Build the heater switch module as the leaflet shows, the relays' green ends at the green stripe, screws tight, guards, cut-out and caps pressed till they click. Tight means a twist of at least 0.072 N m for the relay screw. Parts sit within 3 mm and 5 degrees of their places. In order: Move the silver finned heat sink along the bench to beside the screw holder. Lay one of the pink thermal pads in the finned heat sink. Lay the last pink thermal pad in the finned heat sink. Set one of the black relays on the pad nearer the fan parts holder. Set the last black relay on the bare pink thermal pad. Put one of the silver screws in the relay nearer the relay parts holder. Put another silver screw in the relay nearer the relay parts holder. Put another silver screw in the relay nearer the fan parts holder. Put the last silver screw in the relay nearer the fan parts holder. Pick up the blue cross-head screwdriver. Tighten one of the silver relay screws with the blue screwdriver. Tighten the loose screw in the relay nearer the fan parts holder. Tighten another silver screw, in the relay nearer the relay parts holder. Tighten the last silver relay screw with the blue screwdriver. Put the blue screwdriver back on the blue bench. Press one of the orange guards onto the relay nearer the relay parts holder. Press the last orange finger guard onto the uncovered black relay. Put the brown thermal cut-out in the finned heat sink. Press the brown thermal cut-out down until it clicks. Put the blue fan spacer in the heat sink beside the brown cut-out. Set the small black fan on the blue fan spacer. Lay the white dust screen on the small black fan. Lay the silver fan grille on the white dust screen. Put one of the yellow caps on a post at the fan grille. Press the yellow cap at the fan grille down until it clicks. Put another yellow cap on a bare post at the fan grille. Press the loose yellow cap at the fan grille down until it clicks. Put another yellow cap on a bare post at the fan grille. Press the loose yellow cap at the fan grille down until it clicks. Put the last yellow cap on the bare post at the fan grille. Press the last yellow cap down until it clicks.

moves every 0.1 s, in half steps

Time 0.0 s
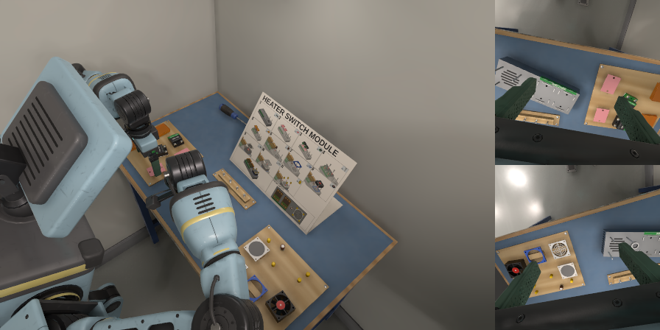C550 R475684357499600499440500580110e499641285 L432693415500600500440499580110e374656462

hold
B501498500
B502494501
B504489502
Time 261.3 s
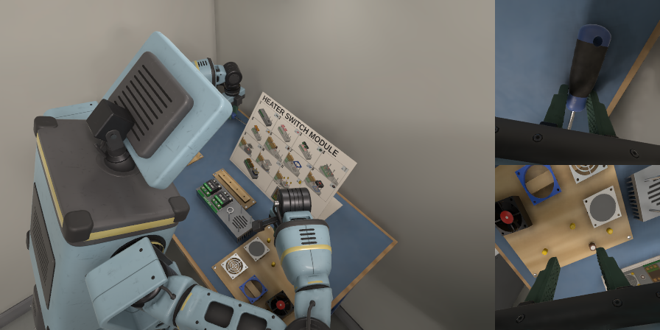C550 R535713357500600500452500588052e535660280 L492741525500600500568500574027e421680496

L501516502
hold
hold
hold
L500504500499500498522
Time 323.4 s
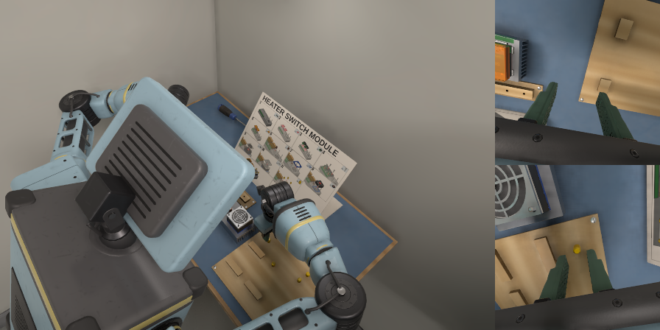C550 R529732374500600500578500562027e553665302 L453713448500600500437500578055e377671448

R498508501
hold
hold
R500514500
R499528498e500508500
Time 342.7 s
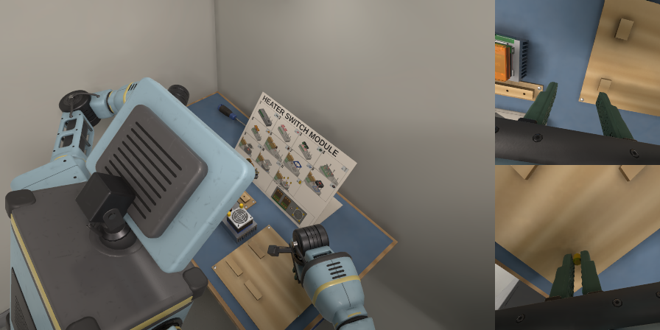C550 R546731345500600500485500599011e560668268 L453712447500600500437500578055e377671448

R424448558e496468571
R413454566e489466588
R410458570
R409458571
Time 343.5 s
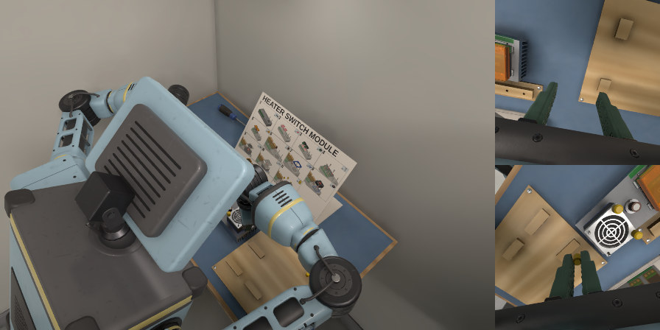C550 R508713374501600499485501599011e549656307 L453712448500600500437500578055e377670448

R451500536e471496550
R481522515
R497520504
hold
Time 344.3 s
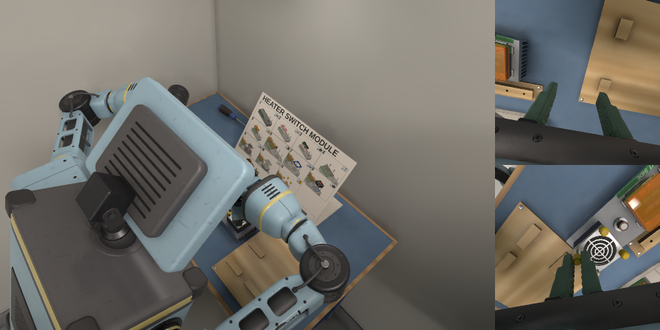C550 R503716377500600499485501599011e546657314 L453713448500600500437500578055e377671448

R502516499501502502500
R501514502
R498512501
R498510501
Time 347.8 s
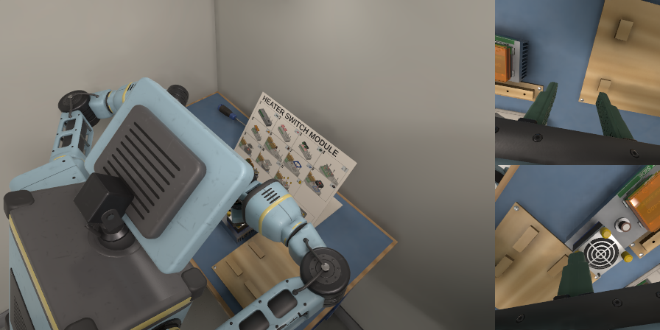C550 R503719377500600501486499599000e546659314 L452712447500600500437500578055e377671448

hold
hold
hold
R500520500
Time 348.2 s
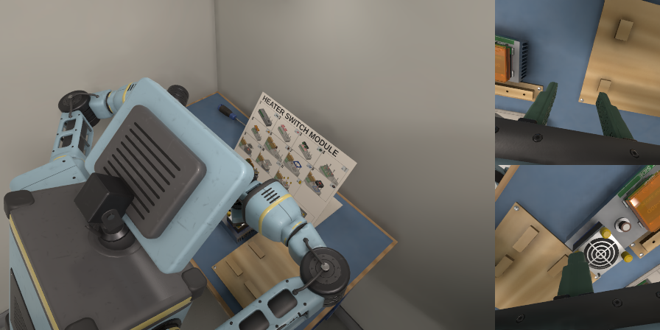C550 R503719377500600501486499599000e546659314 L452713447500600500437500578055e377671448

R504504498
R519480489
R539460476
R565476460e527480442
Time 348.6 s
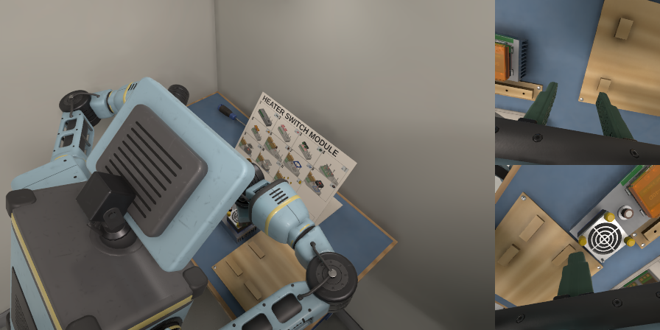C550 R509714374500600500486500599000e548657310 L453712448500600500437500578055e377671448

R584508449500500500527e536498423
R595522445e535516419
R597524444
R596526443
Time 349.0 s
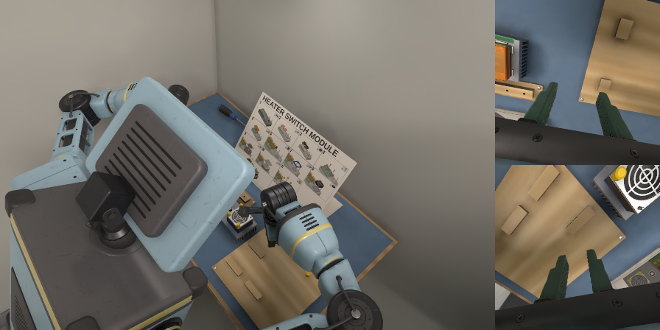C550 R527718363499600500486500599027e556659292 L453713448500600500437500578055e377671448

R594526444499500498500
R595526445
R595526445
R583532452e505512443
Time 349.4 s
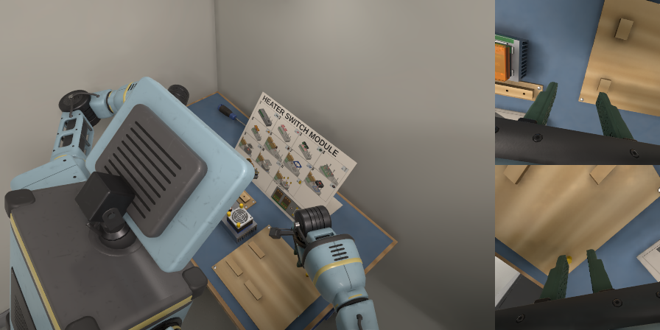C550 R548723351500600500486500599027e559664275 L453712448500600500437500578055e377671448

R567538461
R539538476
R511534492
R500518500
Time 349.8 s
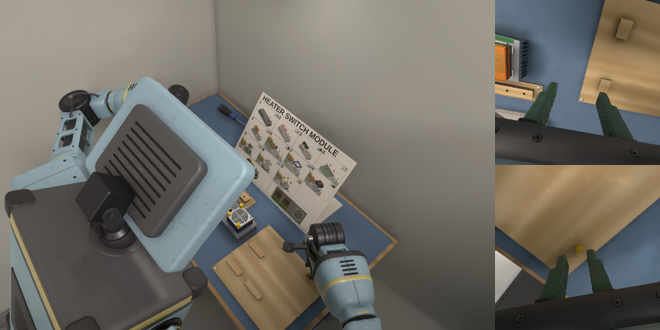C550 R557732345500600500486500599027e560667269 L453713448500600500437500578055e377671448

hold
hold
hold
R499516503
R497530504
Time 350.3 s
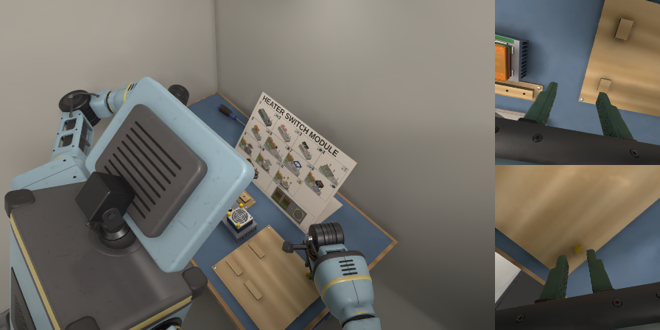C550 R557733345500600500486500599027e560668269 L453712448500600500437500578055e377671448

R497536504
R498532501
R500520500
hold
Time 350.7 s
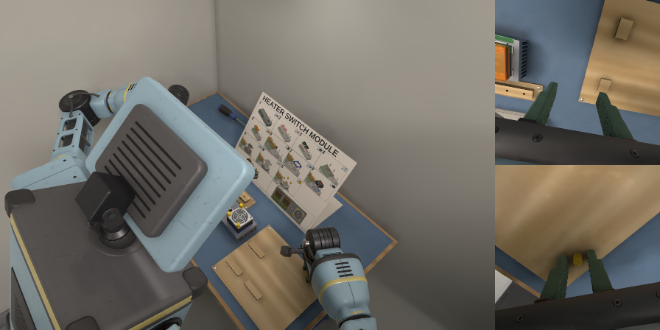C550 R557740346500600500486500599027e560671270 L453713448500600500437500578055e377671448

R500500500
hold
R500500500500500500473
hold
hold
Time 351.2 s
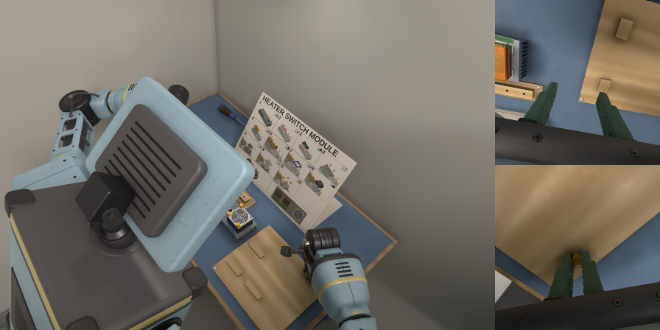C550 R557740346500600500486500599011e560671270 L453713448500600500437500578055e377671448

hold
R500498500
R500484500
R494468506
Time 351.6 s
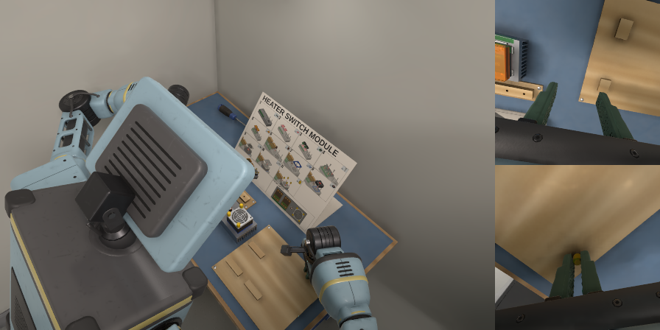C550 R557737346500600500486500599011e560671270 L453713448500600500437500578055e377671448

R472452524
R449446544
R430448564e493468570
R420456574
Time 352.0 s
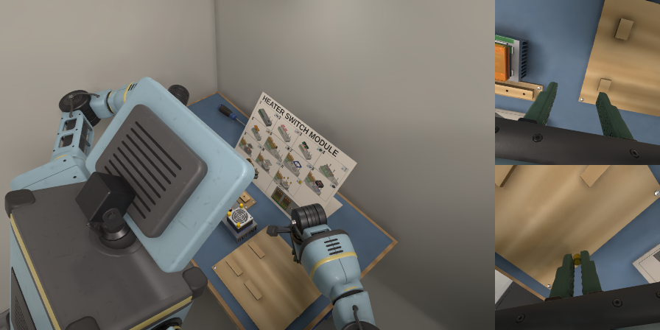C550 R545726357500600500486500599011e559665279 L453713448500600500437500578055e377671448

R416458576
R415458574
R413458575
R414460577e460474593
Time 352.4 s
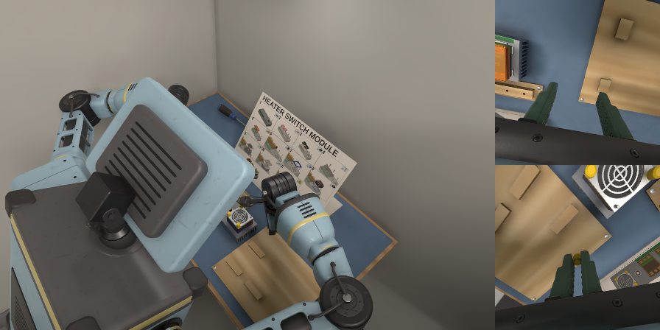C550 R528718371500600499486501599011e554661299 L453712448500600500437500578055e377671448

R420466574e456474586
R428476565499500503500
R455500538
R483522514
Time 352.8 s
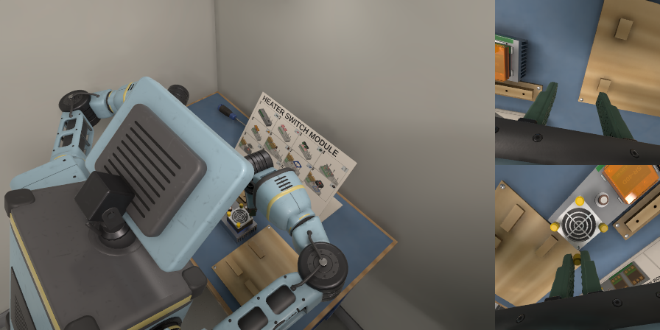C550 R513714385499600499486501599011e545657315 L452713448500600500437500578055e377671448

R499520503
R500508500
hold
hold
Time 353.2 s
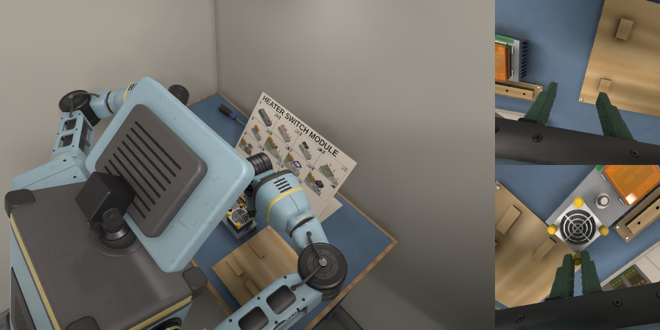C550 R513716385499600499486501599011e545659315 L453713448500600500437500578055e377671448

R500506500
R500510500502498499500 L500500500
R499512498
R499512498
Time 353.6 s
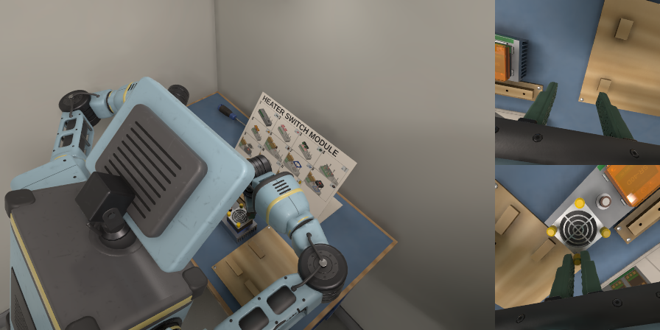C550 R513718385500600500485500599011e545660315 L452713448500600500437500578055e377671448

R500510500
R500510500
R500508500
R500508500
hold
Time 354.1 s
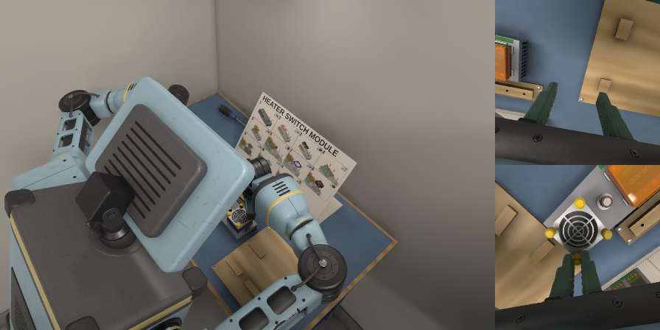C550 R513720385500600500485500599011e545661315 L452712448500600500437500578055e377671448

hold
R499500498
R499490498
R500490500501500497500
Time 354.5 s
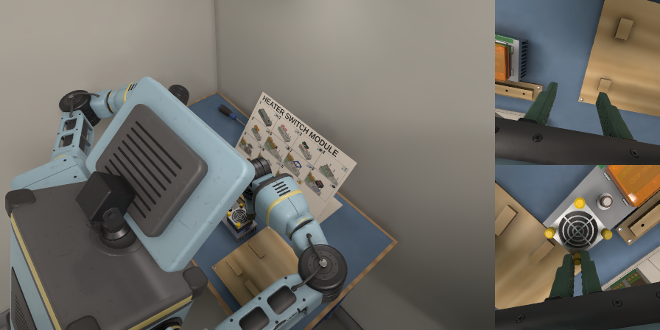C550 R513720385500600500485500599011e545661315 L453713448500600500437500578055e377671448

hold
R501502502
R503506501
R500508500
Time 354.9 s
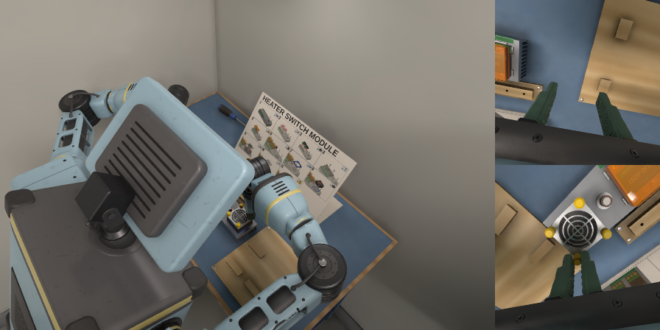C550 R513720385501600500485500599011e545660315 L452713448500600500437500578055e377671448

R500508500
hold
R500502500
hold
hold
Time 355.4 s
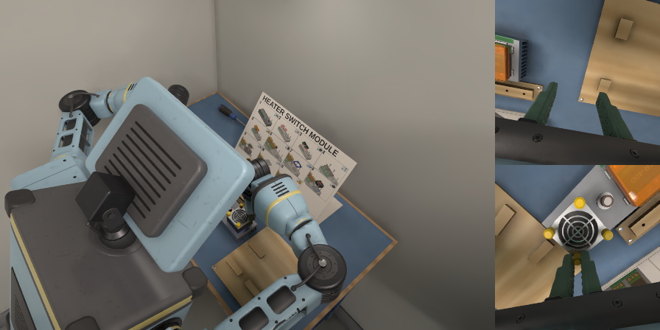C550 R513721385501600500485500599011e545661316 L452713448500600500437500578055e377671448

R500504500
R500506500500500500510
R500506500500500500509
hold
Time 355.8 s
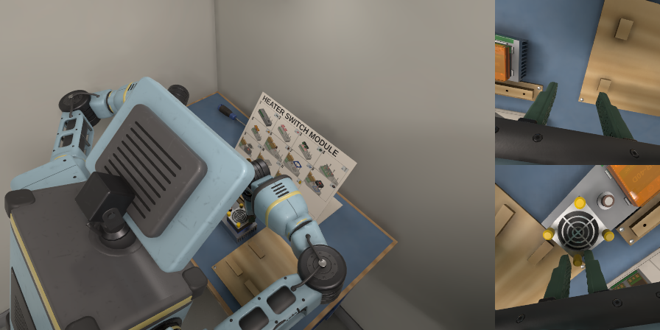C550 R513722385501600500485500599020e545662316 L452713448500600500437500578055e377671448

hold
R500498500
R500490500
R500482500
R500480500
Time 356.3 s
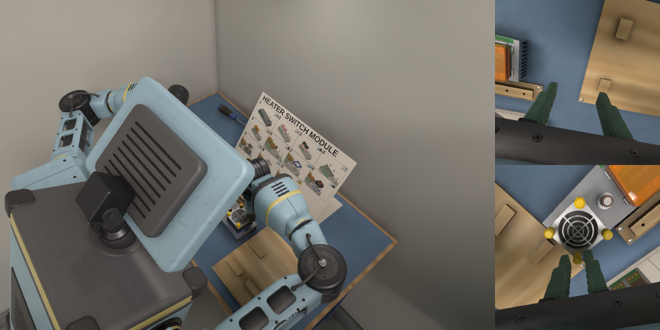C550 R513720385501600500485500599020e545661315 L452713448500600500437500578055e377671448

R500482500
R502488499
hold
R500500500
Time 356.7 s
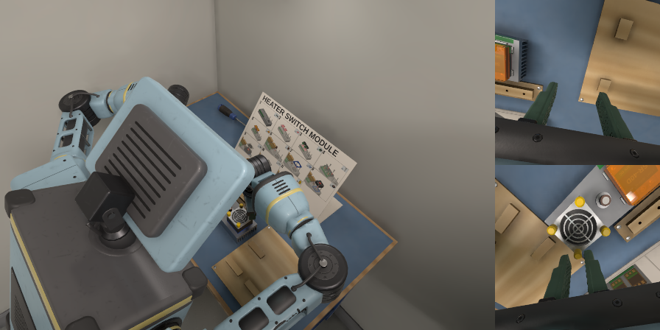C550 R513717385501600500485500599020e545659315 L452713448500600500437500578055e377671448

R498500501500500500480
hold
R500500500
hold
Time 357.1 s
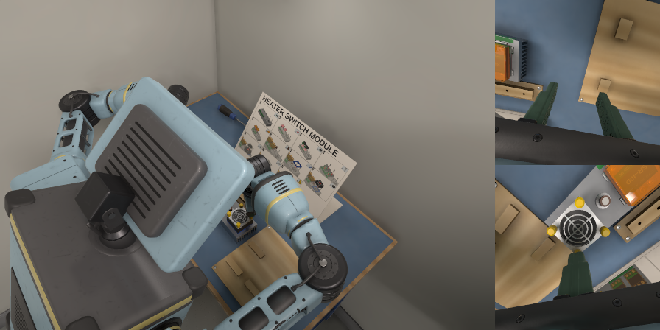C550 R513717385501600500485500599000e545659315 L452713448500600500437500578055e377671448

R500502500
R500512500
R500522500
R500528500
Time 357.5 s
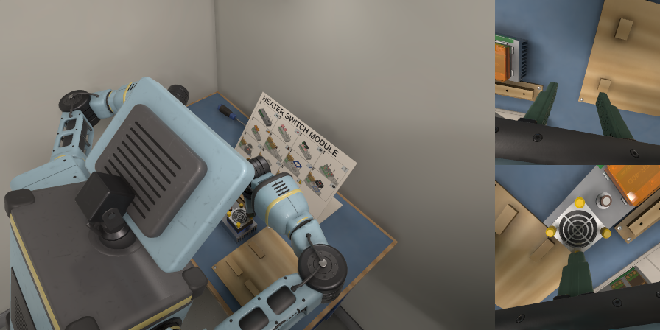C550 R513719385501600500485500599000e545660315 L452712448500600500437500578055e377671448

R500534500
R502534499
R502534499
hold
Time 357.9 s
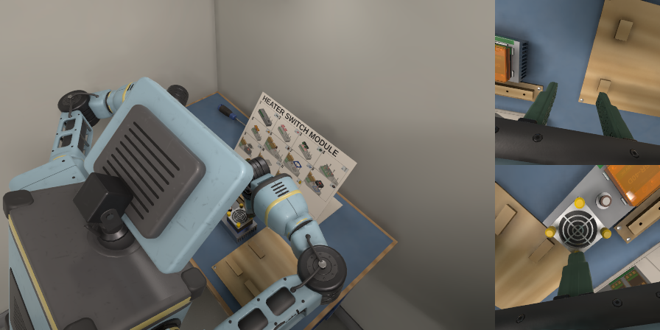C550 R513719385501600501485499599000e545661315 L452712447500600500437500578055e377671448

hold
R502522499
R502506499
R503476496
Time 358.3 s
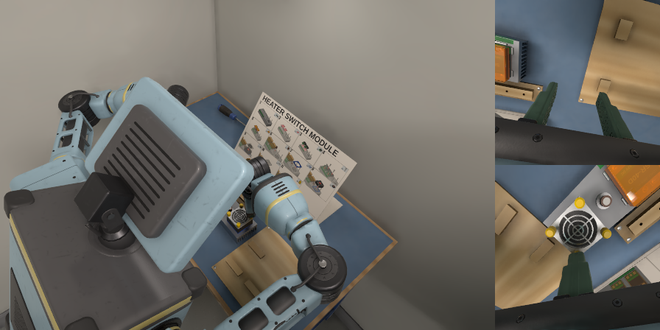C550 R513719385501600500485500599000e545661315 L452713448500600500437500578055e377671448

R506444490
R513428470e510454469
R522434449
R528442439
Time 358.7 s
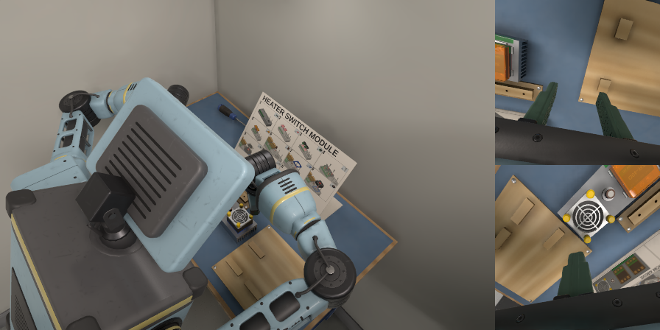C550 R516706379501600500485500599000e548653309 L452713448500600500437500578055e377671448

R526450440500500500540
R519466455499500498540
R512478473499500498540
R505490488498500501538
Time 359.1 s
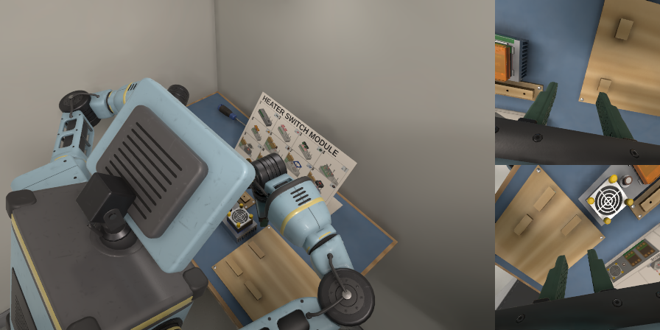C550 R520698369502600501485500599029e551649299 L453712447500600500437500578055e377671448

hold
hold
hold
hold
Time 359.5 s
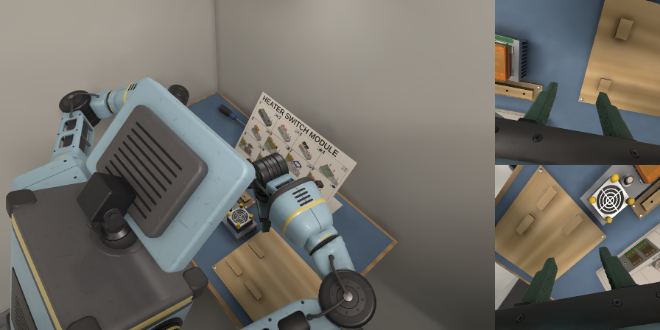C550 R520697368501600500485500599060e551649299 L452712448500600500437500578055e377671448

hold
hold
hold
hold
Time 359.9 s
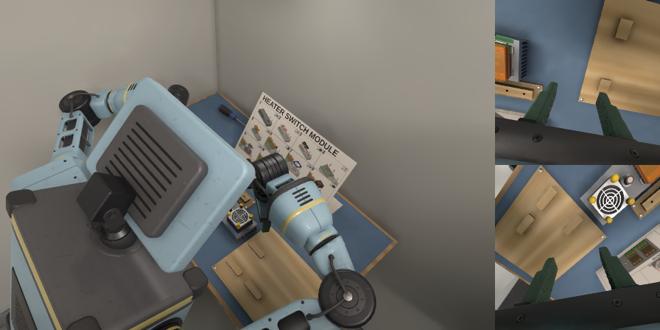C550 R520697368501600500485500599060e551649299 L452712448500600500437500578055e377671448

hold
hold
hold
hold
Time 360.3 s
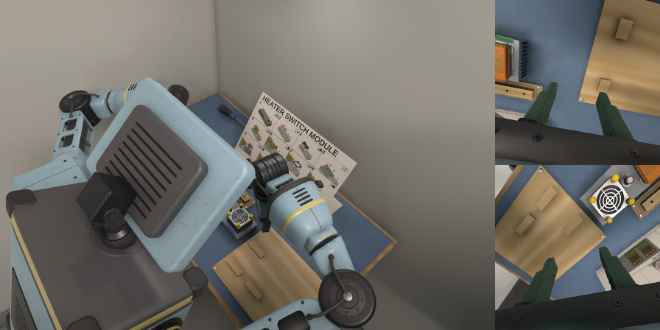C550 R520697368501600500485500599060e551649299 L452712448500600500437500578055e377671448

done
